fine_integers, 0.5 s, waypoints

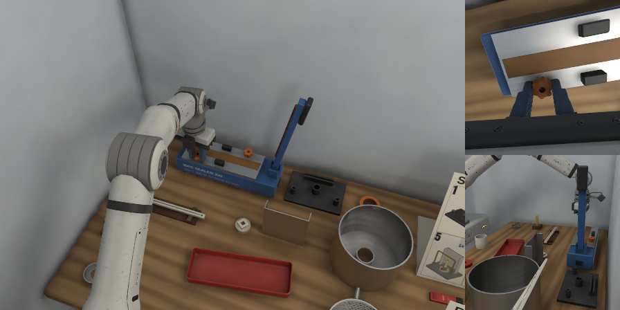R 719 73 89, 0 0 -100, -16 -99 1, 26. Camera -16 -270 1062, 61 19 -77, 29 -96 -1
71907,7258,8926,31263,-2547,-35,2636

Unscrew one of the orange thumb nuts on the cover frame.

72348,7355,9014,28199,13656,-13,0
